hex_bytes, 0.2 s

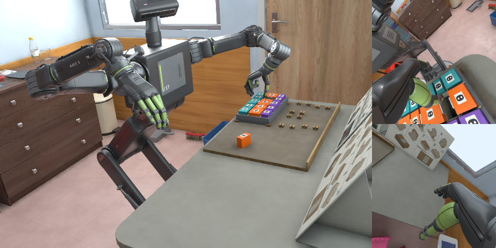R -145 407 964, 0 100 0, 80 0 -60, 96, tips 15 -12 123, 21 106 124, 4 106 125, -13 107 122, -28 104 102. L 269 585 1565, -1 100 -4, 85 -1 -52, 46, tips 15 -17 125, 23 -78 125, 6 -78 125, -10 -43 56, -22 -42 51. Camera 658, -4 41 91, 100 10 0

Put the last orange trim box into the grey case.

8027FB7FD8008008000008008008008008008008008008008008008008008008006B384E73380E8086EC5F77FF8398008007D580D8007C180080080F8437FF802828
